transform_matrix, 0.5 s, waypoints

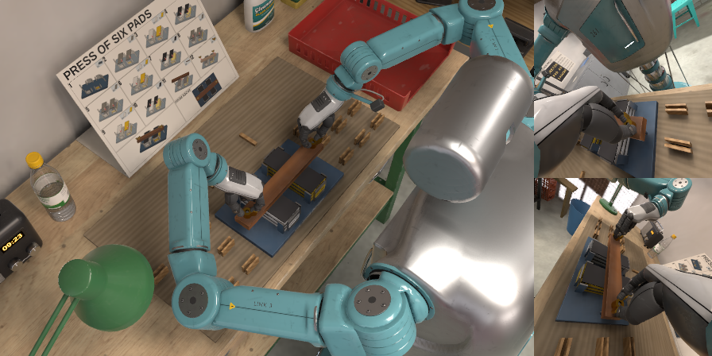R 426 -128 1002, -1 1 -100, 46 89 1, 2, tips 9 36 123, 18 62 124, 7 45 63. L 433 113 1003, 1 0 -100, 74 68 1, 3, tips 21 -37 124, 15 -64 125, 7 -45 62. Base. Camera -11 597 2107, 35 -43 -83, -79 -62 0
right matrix: -0.887 0.463 -0.009 0.426 0.462 0.887 0.013 -0.128 0.014 0.008 -1.000 1.002; gripper: 0.002; thumb: 0.009 0.036 0.123; index: 0.018 0.062 0.124; middle: 0.007 0.045 0.063
left matrix: -0.678 0.735 0.010 0.433 0.735 0.678 -0.002 0.113 -0.008 0.006 -1.000 1.003; gripper: 0.003; thumb: 0.021 -0.037 0.124; index: 0.015 -0.064 0.125; middle: 0.007 -0.045 0.062
base: 0.000 0.000 0.000

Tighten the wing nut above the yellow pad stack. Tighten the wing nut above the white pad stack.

right matrix: -0.881 0.473 -0.005 0.427 0.473 0.881 0.009 -0.128 0.009 0.005 -1.000 1.002; gripper: 0.015; thumb: 0.011 0.025 0.123; index: 0.018 0.071 0.125; middle: 0.007 0.044 0.066
left matrix: -0.670 0.742 0.010 0.433 0.742 0.670 -0.001 0.113 -0.007 0.007 -1.000 1.003; gripper: 0.015; thumb: 0.018 -0.026 0.125; index: 0.015 -0.072 0.125; middle: 0.007 -0.044 0.065
